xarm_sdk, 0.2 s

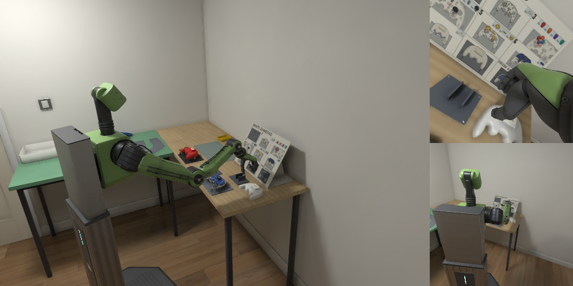R 723 -264 90, 0 0 -100, 97 -26 0, 46, tips 15 16 125, 23 77 125, 6 77 126, -10 40 66. Base. Camera -405 -1253 892, 61 69 -38, 74 -67 -4
arm.set_servo_cartesian([722.5, -264.3, 90.2, -179.9, 0.1, 74.9])
arm.set_gripper_position(407)
arm.move_thumb(14.7, 16.2, 124.7)
arm.move_index(23.3, 77.0, 125.4)
arm.move_middle(5.9, 77.4, 126.0)
arm.move_ring(-10.0, 40.2, 65.9)
base.move(0.0, 0.0, 0.0)

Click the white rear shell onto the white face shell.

arm.set_servo_cartesian([722.4, -264.3, 90.0, -179.9, 0.0, 74.9])
arm.move_thumb(14.8, 16.0, 124.8)
arm.move_index(23.2, 77.1, 125.4)
arm.move_middle(5.9, 77.4, 125.9)
arm.move_ring(-10.0, 39.7, 65.5)
base.move(8.3, -0.3, -4.1)
